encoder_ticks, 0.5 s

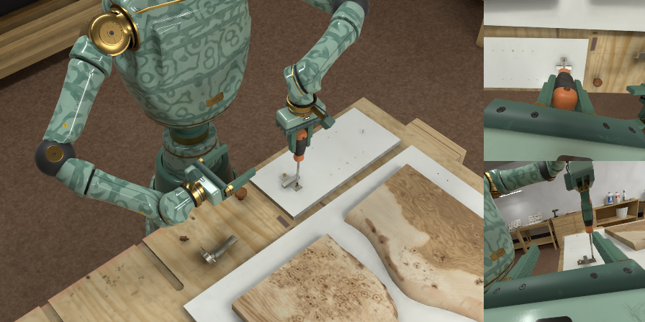R joints 44 57 -72 96 -24 65 -138, 394 -127 1062, 0 99 10, 100 0 1, 96. L joints 96 13 -94 87 -122 105 29, 467 16 1084, 2 0 -100, -20 -98 -1, 31. Torso joints 418. Base. Camera 1263 -820 2274, -52 43 -74, 64 76 -1
2552,2691,1231,3142,1775,2786,479,96,3135,2196,982,3036,659,3241,2379,31,418,0,0,2048

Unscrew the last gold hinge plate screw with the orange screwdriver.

2557,2697,1233,3153,1777,2779,486,96,3188,2193,927,3040,744,3182,1751,22,413,0,0,2048
